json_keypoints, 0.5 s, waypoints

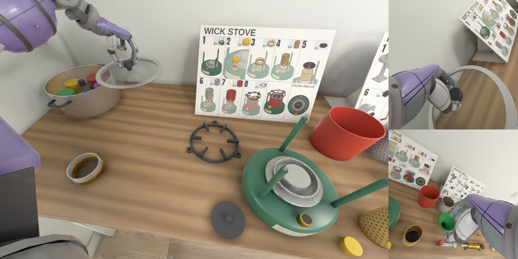R 454 -339 1153, 0 0 -100, 100 10 0, 40, tips 15 19 125, 24 74 125, 7 74 125, -10 40 66. L 489 535 1028, 0 0 -100, -99 15 0, 31, tips 15 -23 124, 24 -69 125, 5 -68 125, -10 -42 56. Base. Head 33 48. Camera 165 43 1270, 56 36 -74, 54 -84 0
{"right": {"points": [453.5, -339.2, 1273.0, 423.8, -342.1, 1152.9, 483.5, -336.3, 1153.0], "thumb": [15.1, 19.1, 124.6], "index": [24.3, 74.1, 125.2], "middle": [6.6, 74.1, 125.4], "ring": [-10.1, 40.2, 66.0]}, "left": {"points": [488.9, 535.6, 1148.1, 464.1, 539.2, 1028.0, 514.3, 531.8, 1028.1], "thumb": [15.3, -22.8, 124.1], "index": [24.2, -68.9, 125.4], "middle": [5.3, -68.2, 125.2], "ring": [-9.8, -42.2, 55.8]}, "base": [0.0, 0.0, 0.000], "head": [0.574, 0.838]}

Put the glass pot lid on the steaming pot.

{"right": {"points": [453.3, -339.1, 1273.1, 423.8, -342.0, 1153.1, 483.2, -336.3, 1153.2], "thumb": [15.2, 19.1, 124.6], "ring": [-10.1, 40.3, 65.6]}, "left": {"points": [391.7, 681.2, 1164.5, 374.0, 683.5, 1044.5, 410.1, 679.4, 1044.5], "thumb": [17.8, -52.3, 114.8], "index": [21.9, -53.4, 121.1], "middle": [5.2, -54.1, 119.8], "ring": [-9.8, -42.2, 55.7]}, "base": [-0.1, 0.0, 0.000]}
